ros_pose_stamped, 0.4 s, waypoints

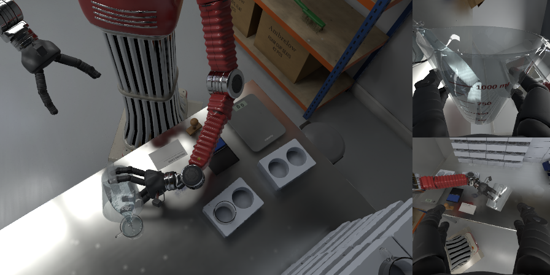R 426 -50 371, 35 66 -66, 86 -51 -5, 126, tips 18 -74 147, 18 74 147, -18 74 147, -18 -74 147. L 602 75 112, 29 -94 -15, -38 -26 89, 111, tips 18 58 147, 18 -68 148, -18 -62 147, -18 57 147. Camera 863 338 1098, -45 -2 -89, -15 99 5
right_pose: {position: {x: 0.4261, y: -0.0501, z: 0.3705}, orientation: {x: -0.797, y: -0.445, z: -0.344, w: 0.223}}
right_gripper: {position: 0.1261}
right_thumb: {thumb_x: 0.0184, thumb_y: -0.0738, thumb_z: 0.1467}
right_index: {index_x: 0.0184, index_y: 0.0736, index_z: 0.1467}
right_middle: {middle_x: -0.0184, middle_y: 0.0736, middle_z: 0.1467}
right_ring: {ring_x: -0.0184, ring_y: -0.0736, ring_z: 0.1467}
left_pose: {position: {x: 0.6018, y: 0.0748, z: 0.1124}, orientation: {x: 0.756, y: -0.058, z: 0.240, w: 0.607}}
left_gripper: {position: 0.1106}
left_thumb: {thumb_x: 0.0183, thumb_y: 0.0583, thumb_z: 0.1473}
left_index: {index_x: 0.0184, index_y: -0.0682, index_z: 0.1475}
left_middle: {middle_x: -0.0184, middle_y: -0.0624, middle_z: 0.1472}
left_ring: {ring_x: -0.0184, ring_y: 0.0568, ring_z: 0.1474}

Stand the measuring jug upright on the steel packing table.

right_pose: {position: {x: 0.4257, y: -0.0501, z: 0.3706}, orientation: {x: -0.796, y: -0.445, z: -0.344, w: 0.223}}
left_pose: {position: {x: 0.5988, y: 0.0733, z: 0.1073}, orientation: {x: 0.762, y: -0.111, z: 0.289, w: 0.568}}
left_gripper: {position: 0.0960}
left_thumb: {thumb_x: 0.0184, thumb_y: 0.0339, thumb_z: 0.1479}
left_index: {index_x: 0.0174, index_y: -0.0321, index_z: 0.1515}
left_middle: {middle_x: -0.0194, middle_y: -0.0204, middle_z: 0.1462}
left_ring: {ring_x: -0.0194, ring_y: 0.0179, ring_z: 0.1444}
